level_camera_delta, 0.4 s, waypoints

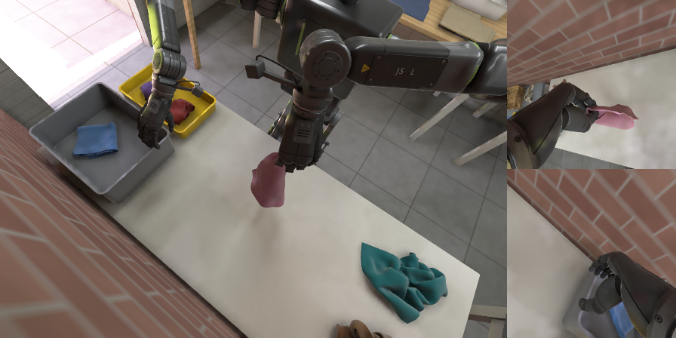R -238 679 421, -5 99 -9, -47 -10 -88, 60, tips 15 9 124, 21 84 125, 4 84 125, -13 85 122, -28 86 109. L 101 470 257, 3 97 25, 14 -25 96, 0, tips 22 -47 121, 24 -59 127, 4 -50 123, -13 -49 122, -27 -52 109. Base. Camera 892, 6 90 42, 100 -7 0

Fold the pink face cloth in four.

R501500500499500500501t500500500i500500500m500500500r500500500 L501500500499501500500t498478488i496523490m500503498r500500500l500500500 B499575500
